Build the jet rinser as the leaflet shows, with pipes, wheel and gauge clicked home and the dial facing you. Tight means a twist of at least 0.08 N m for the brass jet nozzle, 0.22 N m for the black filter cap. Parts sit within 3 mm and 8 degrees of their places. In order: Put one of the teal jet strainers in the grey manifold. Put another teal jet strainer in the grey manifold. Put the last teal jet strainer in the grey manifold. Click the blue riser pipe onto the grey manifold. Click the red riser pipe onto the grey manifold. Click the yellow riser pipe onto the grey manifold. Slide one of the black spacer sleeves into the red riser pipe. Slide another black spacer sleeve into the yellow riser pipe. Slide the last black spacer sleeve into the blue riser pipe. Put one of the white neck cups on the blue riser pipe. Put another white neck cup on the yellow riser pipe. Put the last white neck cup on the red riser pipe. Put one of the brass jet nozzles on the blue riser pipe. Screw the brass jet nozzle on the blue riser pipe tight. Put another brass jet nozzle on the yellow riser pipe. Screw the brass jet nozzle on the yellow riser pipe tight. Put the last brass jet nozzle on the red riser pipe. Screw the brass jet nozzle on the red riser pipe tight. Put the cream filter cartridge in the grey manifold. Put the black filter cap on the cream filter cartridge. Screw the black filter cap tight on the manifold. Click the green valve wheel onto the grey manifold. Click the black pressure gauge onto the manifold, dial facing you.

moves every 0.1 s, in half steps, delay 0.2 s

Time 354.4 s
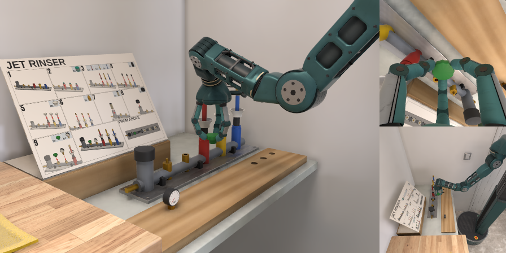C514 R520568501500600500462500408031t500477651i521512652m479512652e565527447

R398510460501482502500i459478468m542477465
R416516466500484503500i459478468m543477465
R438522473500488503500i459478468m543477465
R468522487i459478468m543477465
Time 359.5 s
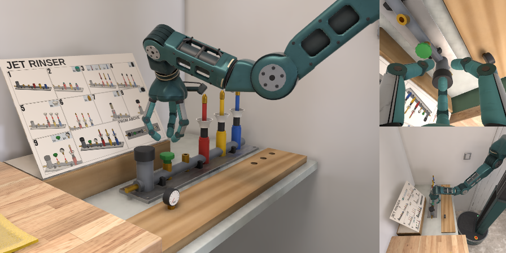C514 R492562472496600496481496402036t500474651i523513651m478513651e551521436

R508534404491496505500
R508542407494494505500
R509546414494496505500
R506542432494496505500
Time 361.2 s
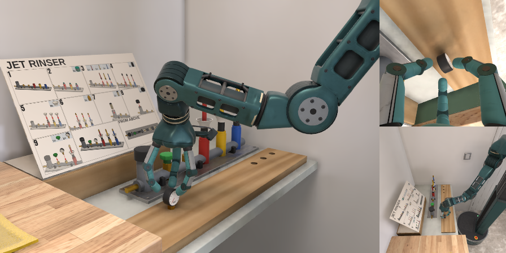C514 R495582441490599488487487402041t500471652i525514652m475515652e563532423

hold
hold
R500500500
hold
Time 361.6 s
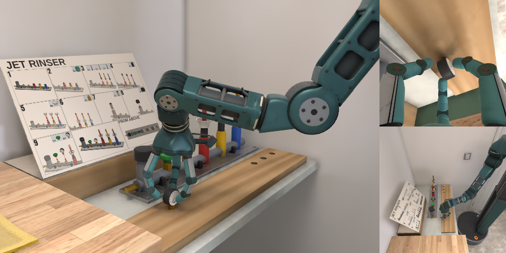C514 R495585441490599488486487402041t500471652i525514652m475515652e564532422

Rt500503500i498499500m502499500
Rt500505500i496498500m504498500
Rt500505500
Rt500505500i496498500m504498500
Rt500505500i496498500m504498500
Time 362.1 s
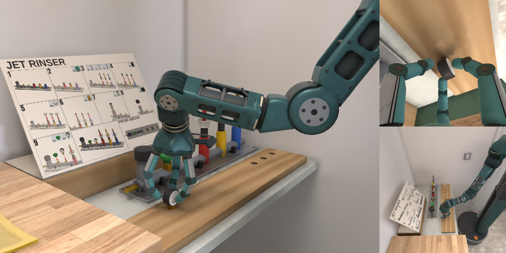C514 R495585441490599488486487402036t500474652i523513652m477513652e564532422

Rt500505500i496498500m504498500
Rt500505500i496498500m504497500
Rt500501500i499500500m504497500
Rt500499500m505497500
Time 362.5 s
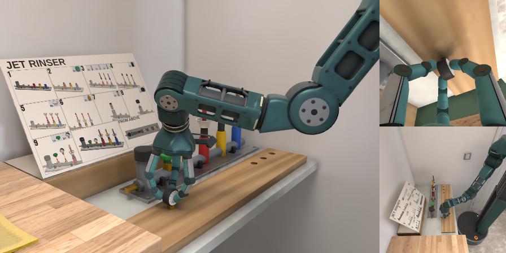C514 R495585441490599488486487402026t500480653i519511653m481511653e564532422

Rt500501499i498499499m501499499
Rt500507498i492495497m506497497
Rt500512495i486492493m512493493
R501498502t500514494i481489491m516491491
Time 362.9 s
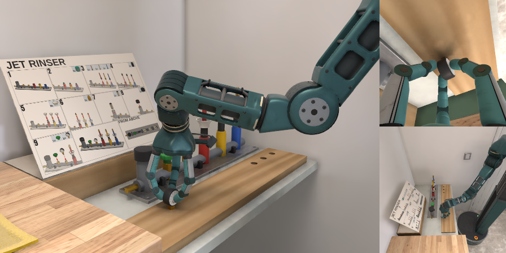C514 R495585441490599488486487402023t500481652i519511653m484509652e564532422

R501492502
R500482500i482489490
R500468500
R500460500
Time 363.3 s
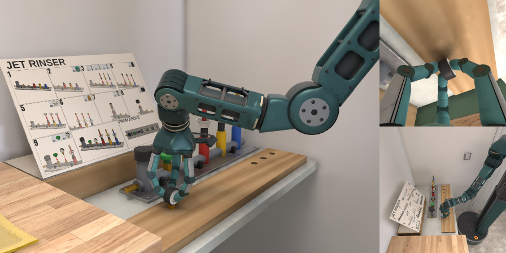C514 R496584441491599488486487402017t500486651i519511653m488507650e564532423

R500470500
hold
hold
hold
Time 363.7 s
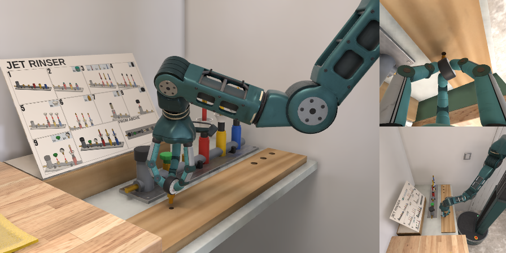C514 R495578441490599488486487402017t500486651i519511653m488507650e563532423

R507484518499500498500
R517468538
R530460566499500498500
R536464587499500498500
R535468601497500497500
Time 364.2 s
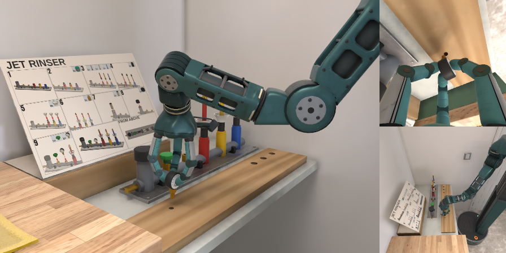C514 R497574446491599488486486402017t500486651i519511653m488507650e564532426

R526474606499500496500
R518480608
R509484610500500497500
R502488611
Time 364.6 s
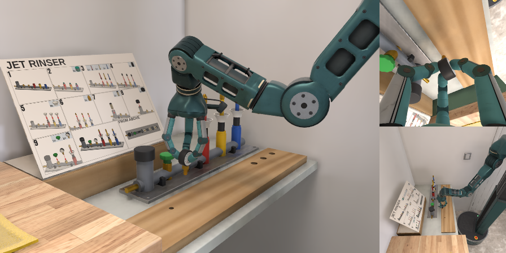C514 R504568466493599486486485402017t500486651i519511653m488507650e563530436

R496490610500500497500
R490494610500500497500
R488500607
R488510588
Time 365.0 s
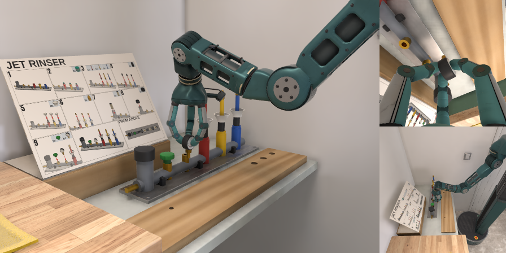C514 R504566489495599486486485402017t500486651i519511653m488507650e558521448

R492518565500502500500
R494518534
R496516511
hold
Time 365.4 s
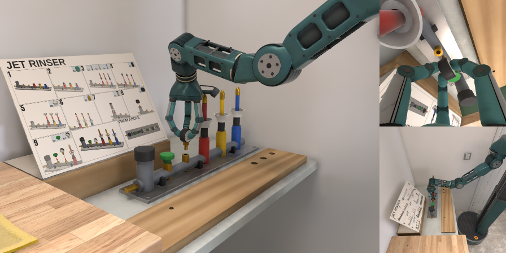C514 R502568506496599485485484402017t500486651i519511653m488507650e554512458

R500504497
hold
hold
R501504502500498500500
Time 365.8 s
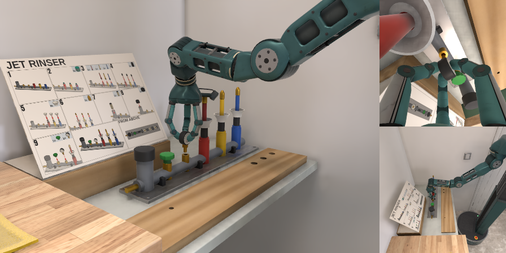C514 R502570506496599485485485402017t500486651i519511653m488507650e554512457

R501508502
R503510500
R502510499
R502510499
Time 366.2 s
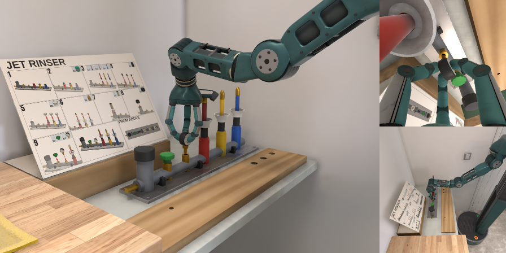C514 R502571506496599485486485402017t500486651i519511653m488507650e554513457

R500510500
hold
hold
R500500500
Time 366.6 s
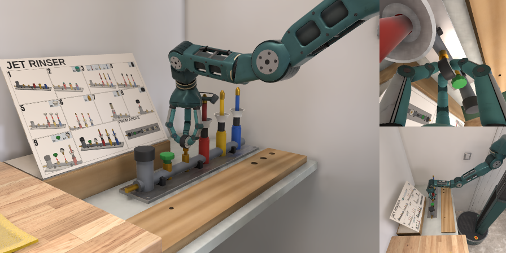C514 R502573506496599485486485402017t500486651i519511653m488507650e554513457

R500500500
Rt500513493i477487487m516491490
R500502500t500523486i465480475m528484478
R500504500t500529479i458476463m535480467
R500506500i457475463
